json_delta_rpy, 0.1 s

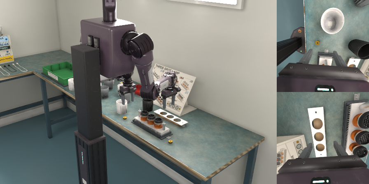R 499 -25 122, 1 0 -100, -100 -2 -1, 73. L 311 185 131, 0 0 -100, 100 1 0, 71. Base. Camera -853 -1308 1018, 59 70 -40, 77 -64 0

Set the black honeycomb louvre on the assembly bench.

{"right": {"position": {"x": -22.7, "y": -0.3, "z": 1.3}}}
